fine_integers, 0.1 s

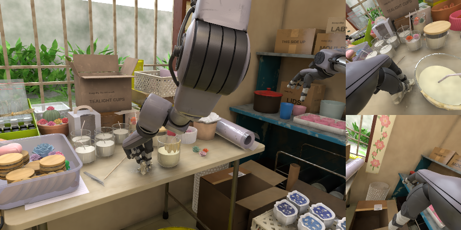R 485 -277 214, 32 19 -93, 94 -14 30, 96, tips 15 -12 123, 26 105 124, 5 106 125, -16 106 122, -40 102 103. L 258 375 23, 8 -22 -97, -72 -69 10, 0, tips 14 -39 125, 21 -50 126, 5 -49 125, -12 -43 56, -28 -40 51. Base. Camera -472 408 388, 95 -15 -27, -15 -99 4
48464,-27736,21374,22465,20055,5684,9600,1503,-1206,12306,2592,10543,12443,500,10634,12532,-1610,10619,12174,-3972,10202,10318,25839,37491,2257,27301,-11429,2331,0,1426,-3859,12546,2064,-5000,12551,500,-4892,12499,-1177,-4290,5591,-2770,-3994,5068,0,0,0

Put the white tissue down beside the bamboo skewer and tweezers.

48435,-27708,21367,22456,20051,5680,9600,1499,-1201,12307,2592,10539,12445,500,10631,12533,-1610,10615,12175,-3972,10200,10320,25436,38267,4055,27160,-11459,1958,0,1729,-6076,11733,1976,-3944,12094,500,-4170,12104,-1163,-4244,5568,-2739,-3959,5130,-8,20,1
